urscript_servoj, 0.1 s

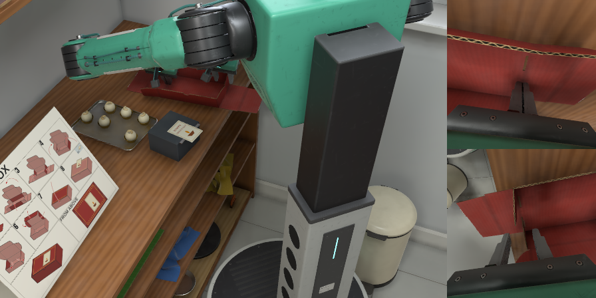R joints 58 6 -94 91 39 -97 125, 503 47 908, 31 -23 -92, 60 80 1, 40. L joints 58 39 -93 81 60 -40 16, 651 201 837, 34 -25 -91, 60 80 0, 1. Torso joints 805. Base. Camera -883 567 1999, 68 -25 -69, -35 -94 -1
servoj([1.0136, 0.1041, -1.6491, 1.5880, 0.6821, -1.6846, 2.1844]) # right
rq_move(163) # right
servoj([1.0172, 0.6790, -1.6244, 1.4144, 1.0474, -0.6952, 0.2720]) # left
rq_move(253) # left
set_torso([0.805])
set_base([0.000, 0.000, 0.0000])

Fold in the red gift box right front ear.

servoj([1.0083, 0.0692, -1.7076, 1.5405, 0.6026, -1.7045, 2.2121]) # right
servoj([1.0088, 0.6603, -1.6307, 1.3825, 1.0518, -0.6908, 0.2623]) # left
rq_move(255) # left
set_torso([0.804])
set_base([0.000, 0.000, 0.0003])
